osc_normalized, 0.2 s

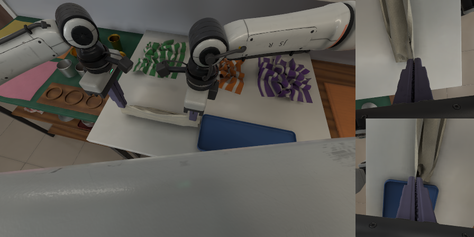R 365 -82 896, -1 0 -100, 94 -33 -1, 2. L 441 154 895, -1 0 -100, -94 33 1, 2. Base. Head -6 62. Camera 134 -7 1326, 47 -5 -88, -10 -99 0

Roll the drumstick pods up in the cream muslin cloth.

[0.038, -0.007, 0.046, 0.000, 0.000, 0.000, 0.95, 0.037, -0.007, 0.043, 0.000, 0.000, 0.000, 1.00, 0.000, 0.000, 0.000, 0.000, 0.000]
